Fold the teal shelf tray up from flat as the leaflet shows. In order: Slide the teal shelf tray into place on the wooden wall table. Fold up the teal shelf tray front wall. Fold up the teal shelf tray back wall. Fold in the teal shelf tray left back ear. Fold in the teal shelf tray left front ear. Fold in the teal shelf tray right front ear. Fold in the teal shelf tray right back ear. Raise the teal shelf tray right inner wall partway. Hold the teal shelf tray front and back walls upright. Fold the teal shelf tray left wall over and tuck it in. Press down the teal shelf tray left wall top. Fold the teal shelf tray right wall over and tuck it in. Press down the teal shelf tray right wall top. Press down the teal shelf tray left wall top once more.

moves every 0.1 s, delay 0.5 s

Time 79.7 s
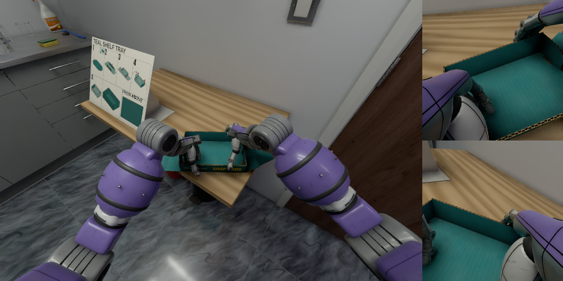C546 R514609343465594500502501600096t518462605i521629607m504629608r488631604e579588266 L489614332531594483499482402039t515495624i516425623m506456573r490459565e437598260 E500546

Rt496516509i500492504m500497501r500499501 L482493509510513502500t500498498i500503498
Rt495511506i500495503m500499500 L483498509512514502500t501493500i501507500r500500499
Rt495507504i500497502m500499500r500499501 L484501509512514502500t500500499i500501497
Rt495503502i500499501m500501500r500500501 L483501509512514502500t500498495i500502493
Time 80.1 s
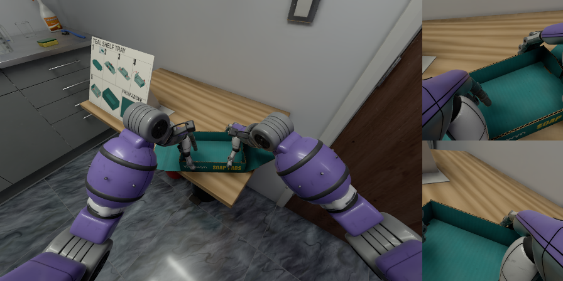C546 R514608344465594500502501600096t520468610i521625610m504625611r488627607e579587266 L484600332530594483498483401050t515498624i515408625m506456574r490459566e434594264 E500546

Rt495502501i500499500 L482501509512515502500t500494497i500503500
Ri500499501r500499501 L483501509512515502500t501484499i501514500m500500497r500500498
Rr500497501 L483501509512515502500t500501498i500502494m500500501r500500501
L483501509512514502500t500501491i500498492m500500501
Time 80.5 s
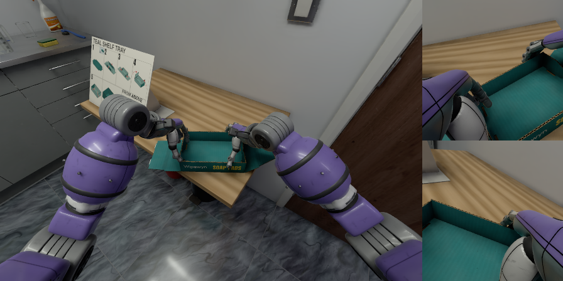C546 R514609343465594500502501600096t520468609i521626609m504627610r488628607e579587266 L477598335525597493479498402043t515493624i515414625m506456574r490459566e426593262 E500546

Rt497506504r500498501 L482501509513514502500t499504491i499495492
Rr499500500 L482502509512515501500t499498497i500500499
L482506508511515500500t501489499i502513496m500500498r500500498
Rr500499500 L482510506510515499500t501497494i501503494m500501500r500501500
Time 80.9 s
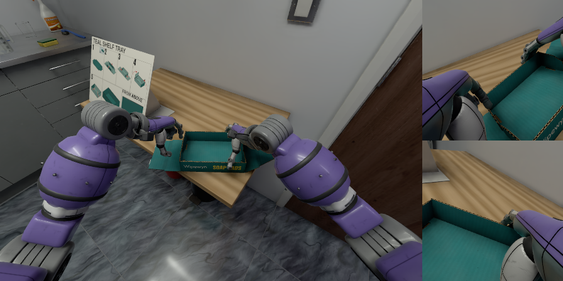C546 R514609343466594501502500600096t519464607i521629608m504629610r488630606e579588266 L469598339521598505458514410030t516484621i515422622m506456573r490459565e418591258 E500546

Rm500500499 L481518504508516497500t500496497i500503499m500500499r500500499
L480524502506517495500t499506498i499494498m500500501r500500501
Rt497507505r500501500 L480528501505516494500t500504501i500498499
L483527501505514494500t500496500i501505497m500500499r500500499
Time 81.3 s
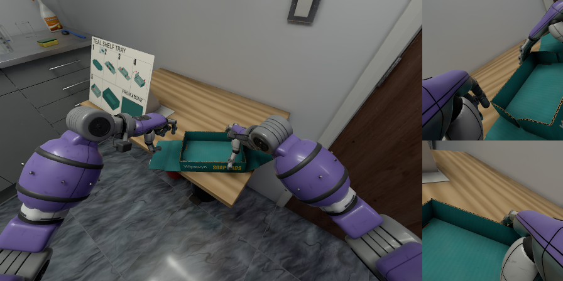C546 R514609343466594501502499600096t519464607i521629608m504629610r487630605e579588265 L462598343521596518440527425034t515487614i515419614m506456574r490459566e412589255 E500546

Rm500499501r500500501 L488526501504511495500t500500497i500500498m500500501r500501500
Rr500498501 L492525501502507497500t500498499i500502499m501500500r500500499
Ri500498501r500497502 L496525501501503499500t501501497i500498500m500500501r500500501
L499523501
